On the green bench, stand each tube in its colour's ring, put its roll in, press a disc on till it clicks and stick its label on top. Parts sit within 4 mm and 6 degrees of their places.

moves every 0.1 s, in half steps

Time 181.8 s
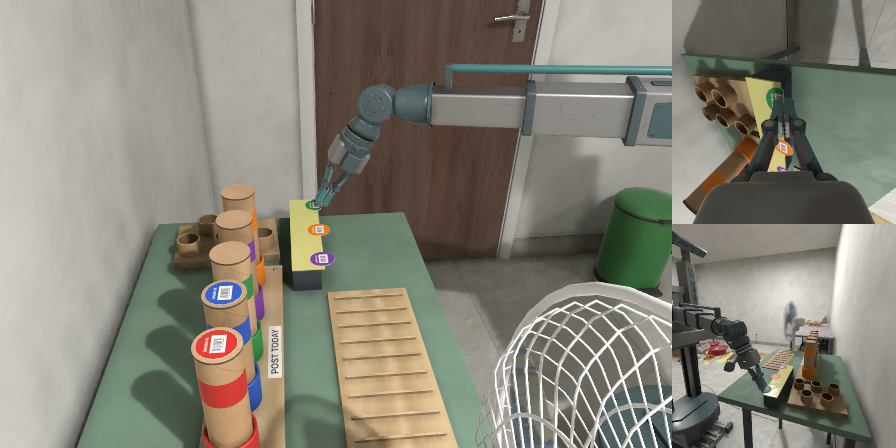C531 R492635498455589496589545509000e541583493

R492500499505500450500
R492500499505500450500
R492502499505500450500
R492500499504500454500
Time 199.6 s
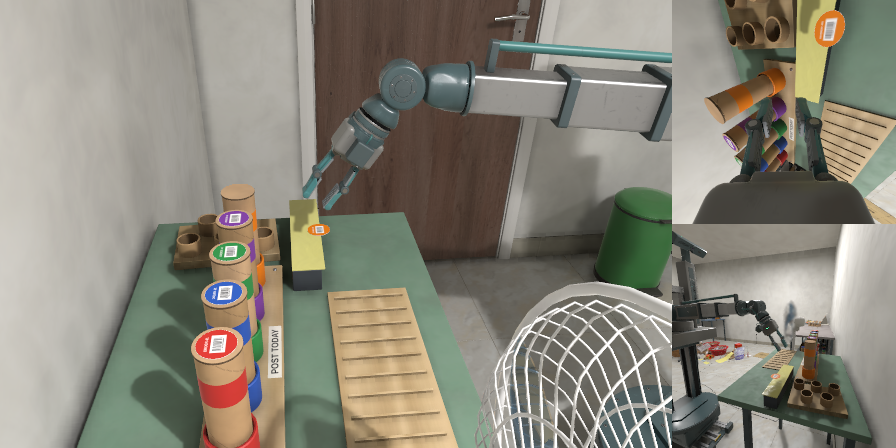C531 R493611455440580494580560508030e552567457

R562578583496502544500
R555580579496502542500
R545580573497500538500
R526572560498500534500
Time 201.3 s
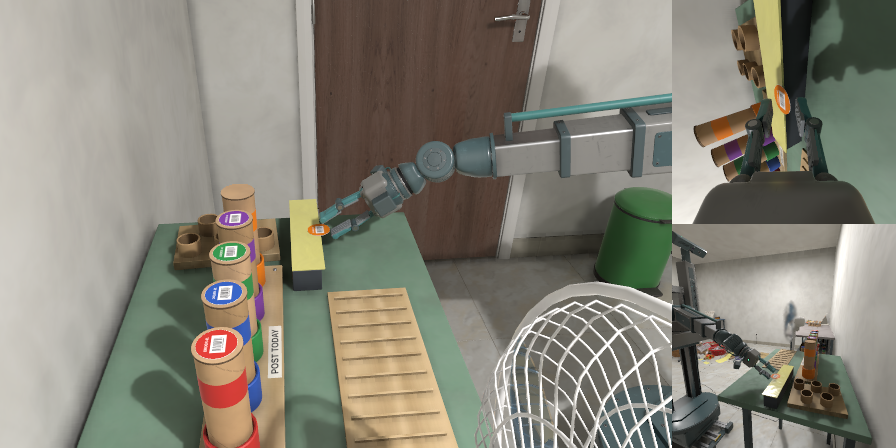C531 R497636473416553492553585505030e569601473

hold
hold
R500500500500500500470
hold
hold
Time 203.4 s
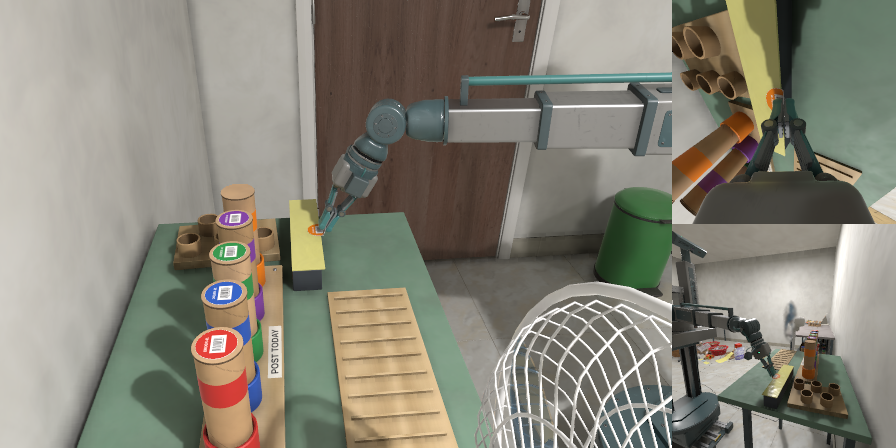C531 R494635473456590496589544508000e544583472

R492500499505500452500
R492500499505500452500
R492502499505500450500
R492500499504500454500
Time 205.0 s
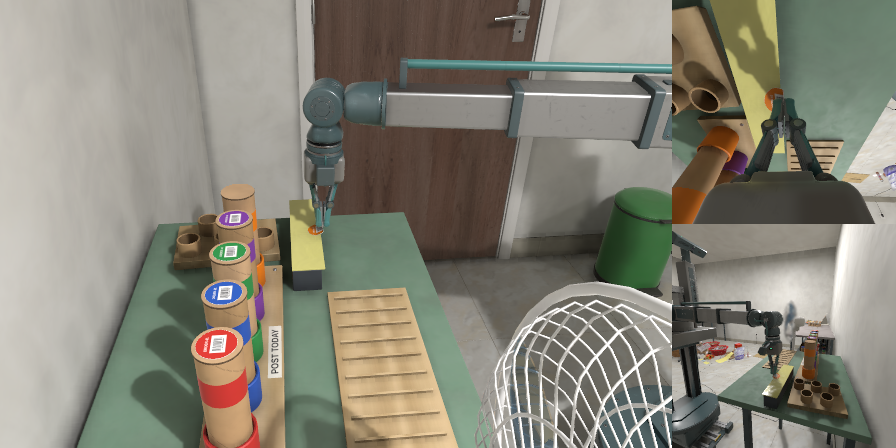C531 R492633473496600499599504509000e519576470

hold
hold
hold
R493466493499500504500
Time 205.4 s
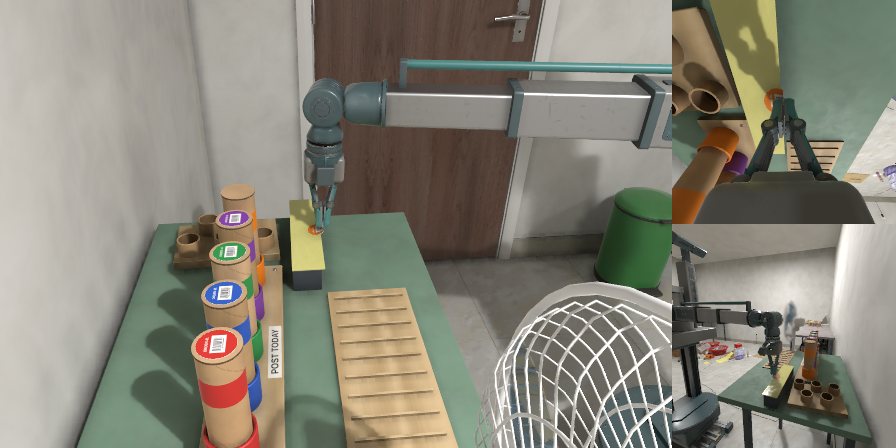C531 R492633473496600499599504509000e519576470

R482432485501500508500
R469400470500500512500
R459390460499500514500
R450388452499500516500
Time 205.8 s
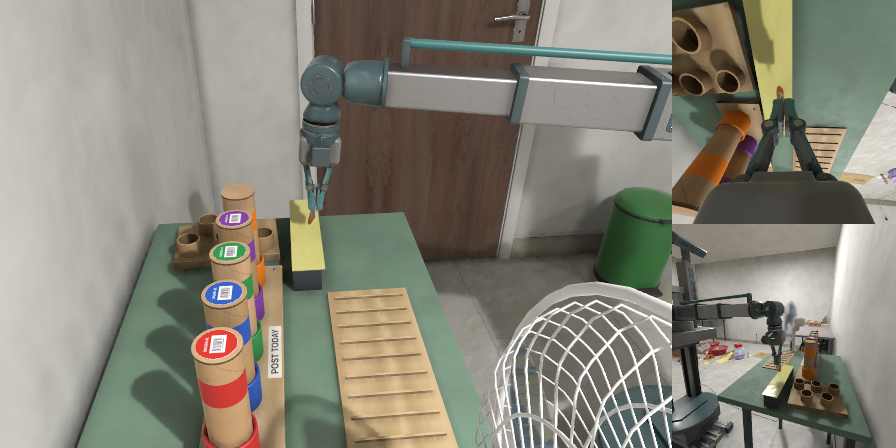C531 R488620469491600499599509509000e518565467

R445390447499500518500
R439394444499500518500
R436398441497500518500
R430402436497500518500
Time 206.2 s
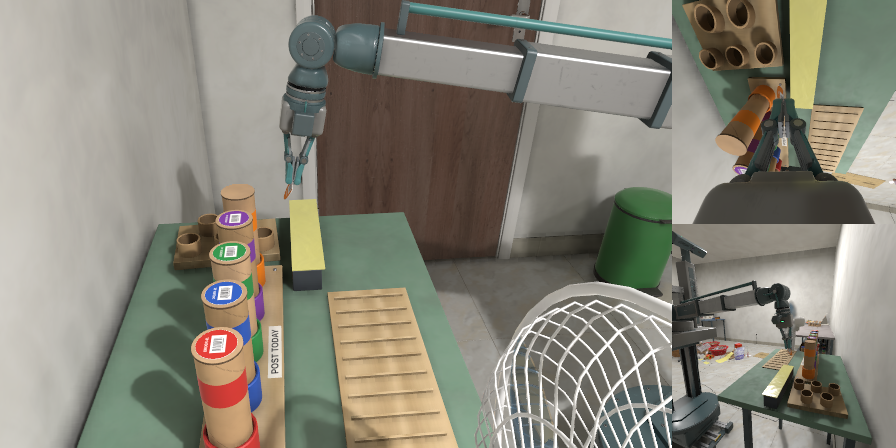C531 R479602460481598499598519509000e514550460

R427410432499498518500
R422422427499500518500
R420442424499500518500
R429478434497500516500
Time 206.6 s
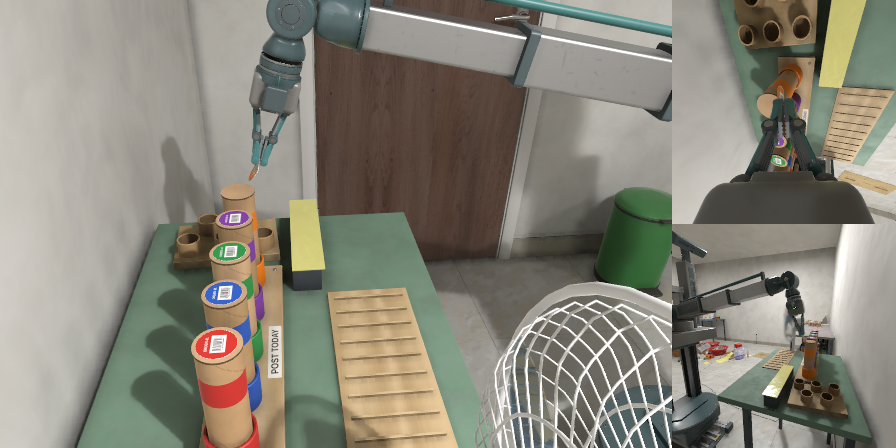C531 R467589449472596498595528509000e507539450

R446512449
R475536471499500494500
R498540487503500474500
R507534495503500460500
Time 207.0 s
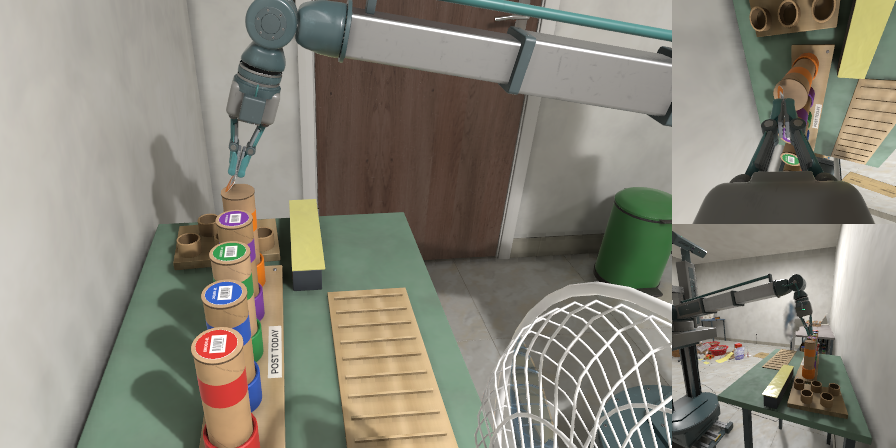C531 R461592442472596497596528509000e501541444

R504526499504500456500
R500516500504500466500
hold
R500502500501500492500
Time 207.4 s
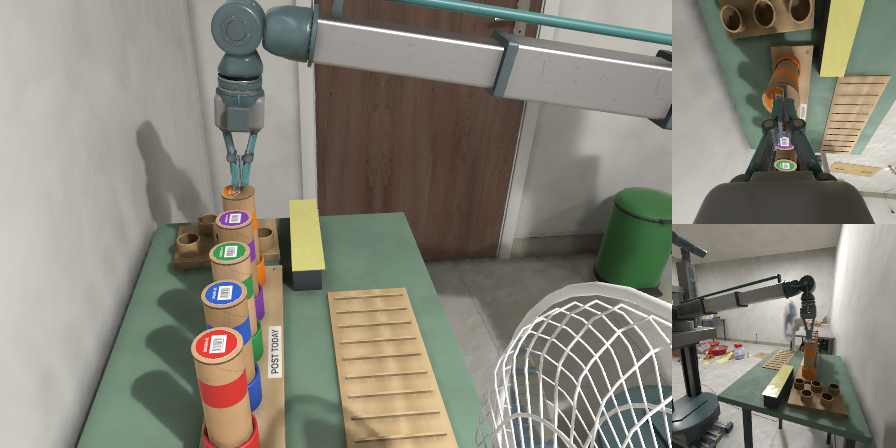C531 R461595442492600499599508510000e490542443

hold
hold
hold
R500506498498500498500
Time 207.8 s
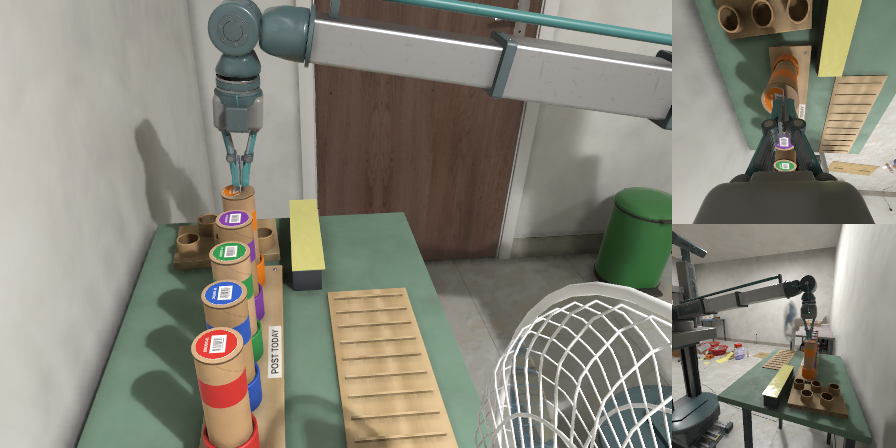C531 R461595442493600500599507510000e490542443

R502512498499500496500
R502518498499500494500
R500518500501500494500
R500516500
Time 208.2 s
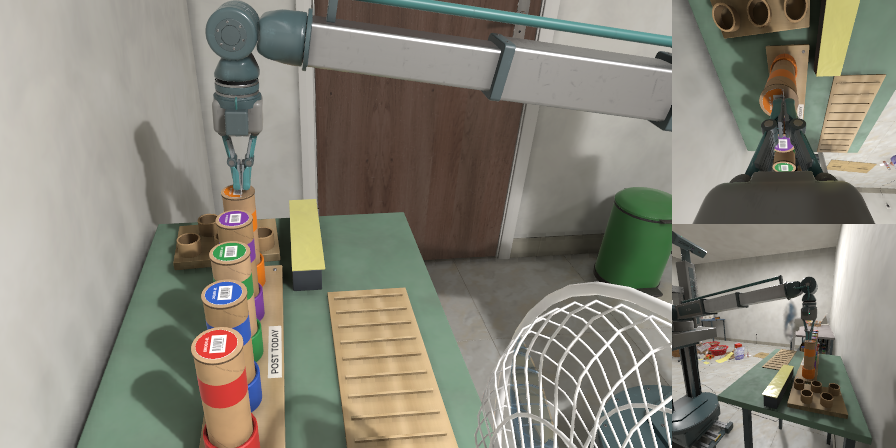C531 R461597442496600499599504510000e489544443

hold
R500516500
hold
hold
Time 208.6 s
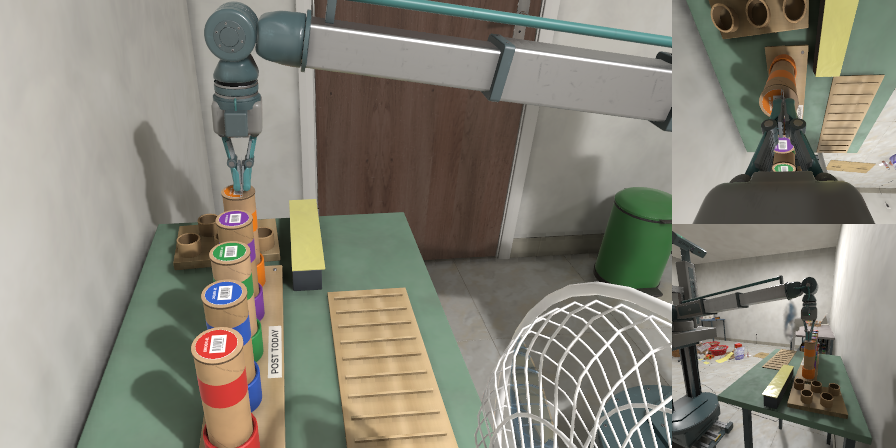C531 R462597442496600500599504510000e488544443

R498514500500500500524
hold
hold
hold
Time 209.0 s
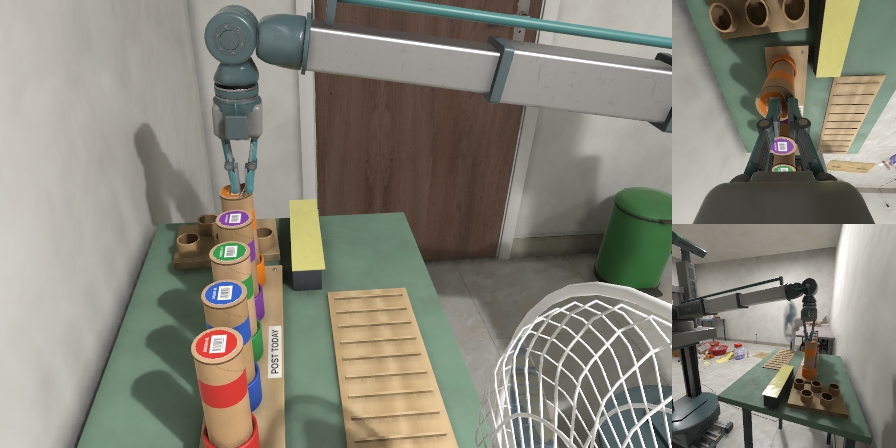C531 R462598442496600500599504509016e488545443

hold
R500506500
hold
hold
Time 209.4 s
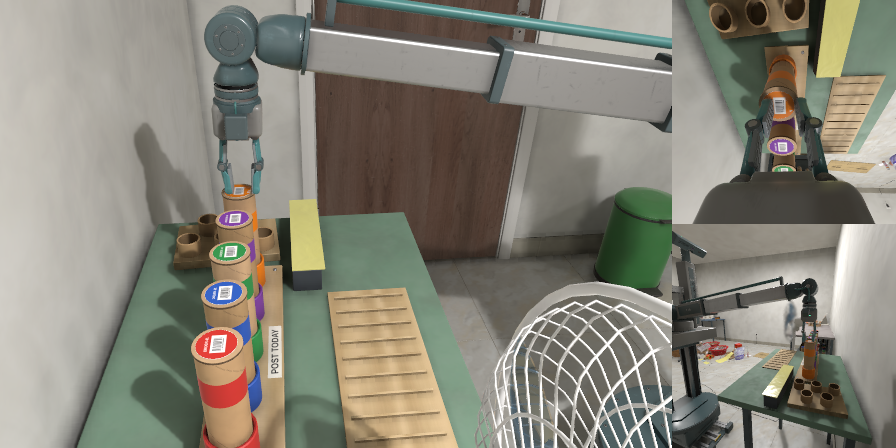C531 R461598442496600500599504509030e488545443

R512472500500500498500
R526438503500500498540
R554410504500500498540
R580404507500500498540
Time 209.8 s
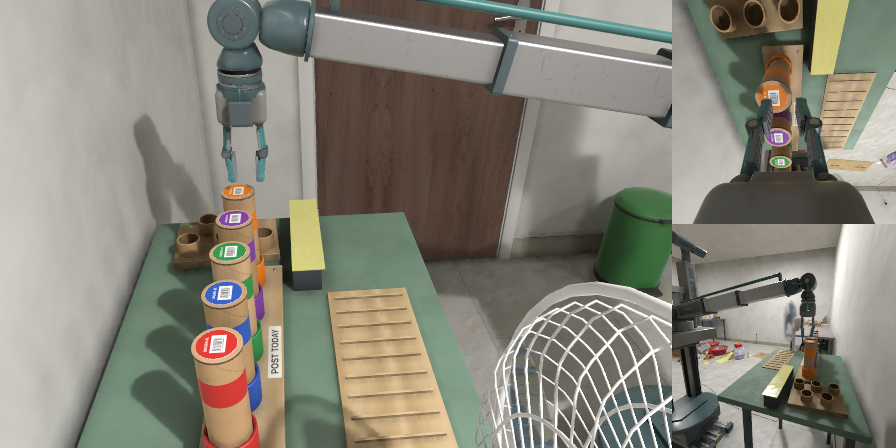C531 R465591442497600500600503509031e491538443

R596414509501500496540
R600424510501500496540
R590438508499500496540
R574454505499500496531
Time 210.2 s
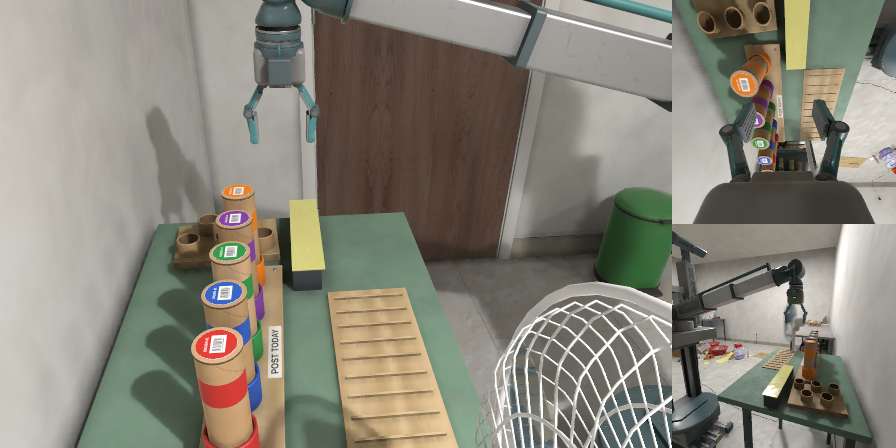C531 R480578444499600500600501510079e505527444

R546472504
R524486502
hold
hold
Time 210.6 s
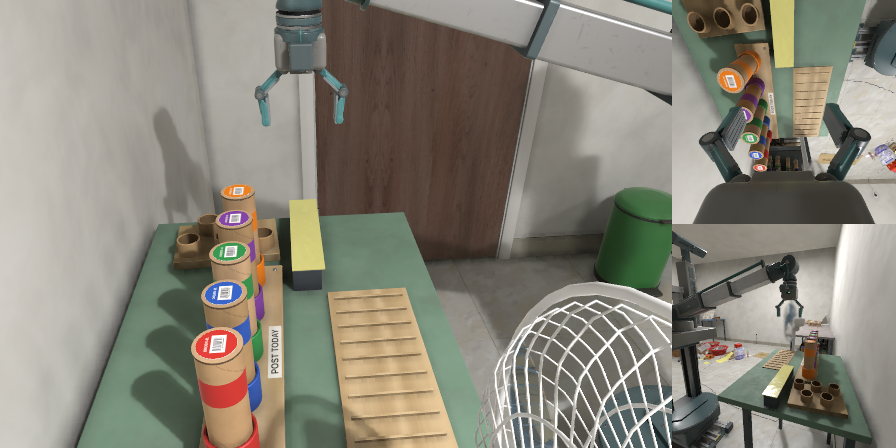C531 R486574444500600499600500510096e510524445

hold
hold
hold
hold
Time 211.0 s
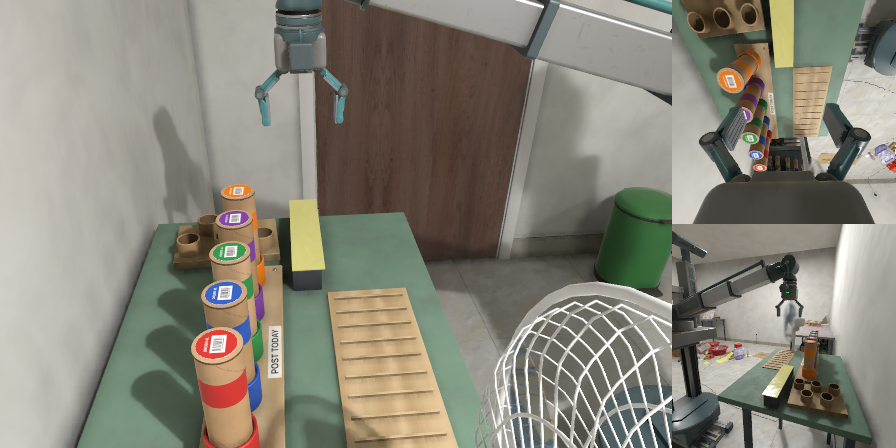C531 R486574444500600500600500510096e510524445

hold
hold
hold
hold
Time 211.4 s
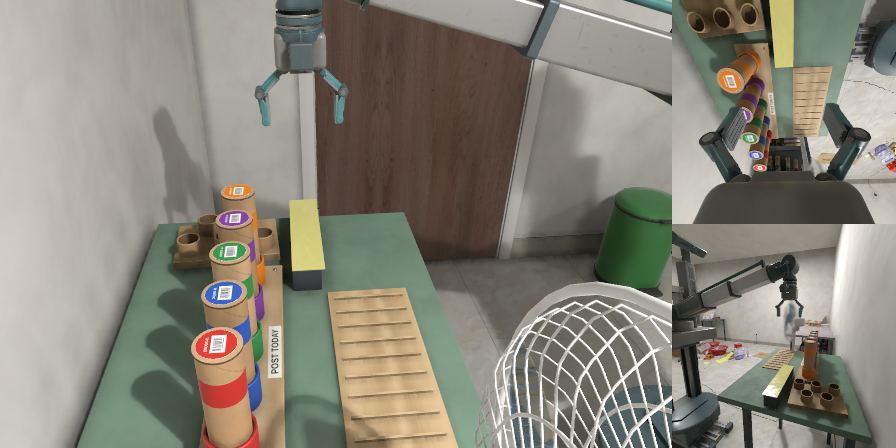C531 R486574444500600500600500510096e510524445

done
